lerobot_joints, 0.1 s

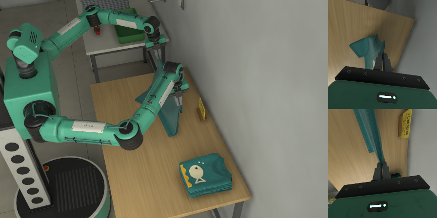R joints 96 32 -82 79 87 -96 -43, 710 -190 226, 14 0 -99, 99 -1 14, 4. L joints 105 33 -96 79 96 -89 -45, 714 204 228, 14 0 -99, 99 0 14, 5. Torso joints 537. Base. Camera 319 -1431 1438, 18 70 -69, 96 -27 -3
{"right_j1.pos": 96.3, "right_j2.pos": 32.0, "right_j3.pos": -82.1, "right_j4.pos": 79.2, "right_j5.pos": 87.0, "right_j6.pos": -96.2, "right_j7.pos": -42.7, "right_grip.pos": 4, "left_j1.pos": 104.8, "left_j2.pos": 33.2, "left_j3.pos": -96.0, "left_j4.pos": 78.6, "left_j5.pos": 95.7, "left_j6.pos": -88.6, "left_j7.pos": -44.8, "left_grip.pos": 4, "t1.pos": 536.8, "forward.pos": 0.0, "left.pos": 0.0, "turn_left.pos": 0.0}

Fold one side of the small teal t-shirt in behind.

{"right_j1.pos": 97.5, "right_j2.pos": 31.8, "right_j3.pos": -81.8, "right_j4.pos": 78.9, "right_j5.pos": 86.7, "right_j6.pos": -96.6, "right_j7.pos": -42.8, "right_grip.pos": 6, "left_j1.pos": 106.9, "left_j2.pos": 32.9, "left_j3.pos": -96.9, "left_j4.pos": 78.4, "left_j5.pos": 96.1, "left_j6.pos": -88.2, "left_j7.pos": -44.9, "left_grip.pos": 6, "t1.pos": 535.5, "forward.pos": 0.0, "left.pos": -0.1, "turn_left.pos": 0.0}
